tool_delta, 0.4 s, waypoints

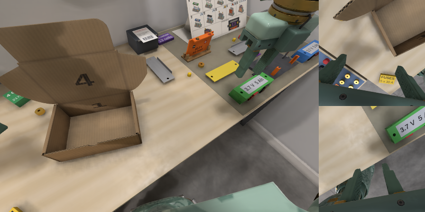R 222 224 260, 0 100 -2, 98 1 22, 40. L -341 223 131, -1 100 0, 87 0 -49, 96. Base. Camera 407, 0 82 57, 100 0 0

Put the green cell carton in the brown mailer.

R500500500 L459479506 B500500500
